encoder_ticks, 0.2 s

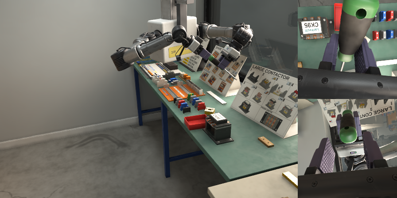R joints 83 58 -62 111 101 -63 -7, 534 -198 410, 37 66 -65, -87 50 0, 50. L joints 94 1 -85 55 124 -81 -66, 575 -126 345, -30 -52 -80, -86 50 0, 30. Torso joints 393. Base. Camera 1509 -1133 763, -79 47 -40, 54 84 -7
2996,2703,1338,3309,3194,1333,1965,50,3122,2058,1086,2674,3461,1123,1293,30,393,0,0,2048

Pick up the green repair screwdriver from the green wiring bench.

2996,2704,1338,3309,3193,1334,1965,50,3122,2056,1086,2672,3461,1121,1292,0,393,1,1,2085
